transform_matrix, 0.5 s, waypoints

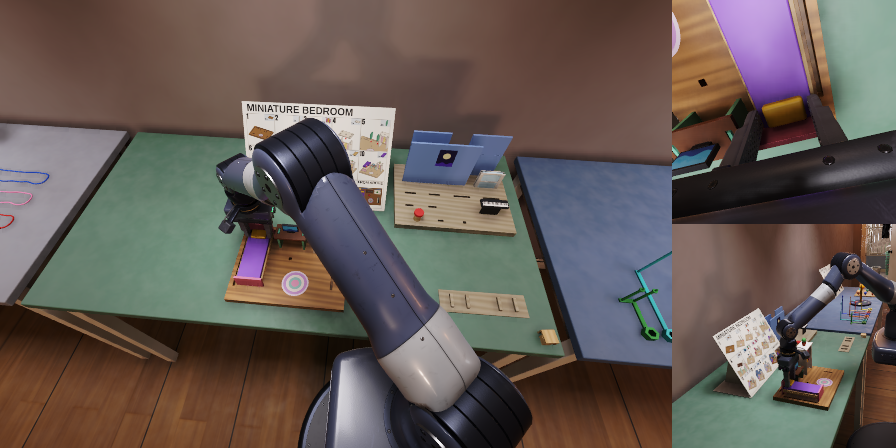R 460 414 72, -1 0 -100, 0 100 0, 50. Base. Head 5 55. Camera 13 162 787, 57 5 -82, 10 -100 0
matrix: -1.000 0.000 -0.009 0.460 0.000 1.000 -0.004 0.414 0.009 -0.004 -1.000 0.072; gripper: 0.050
base: 0.000 0.000 0.000
head: 0.095 0.964

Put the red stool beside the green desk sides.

matrix: -1.000 0.000 -0.010 0.476 0.000 1.000 -0.003 0.395 0.010 -0.003 -1.000 0.133; gripper: 0.049
base: -0.001 0.000 0.000
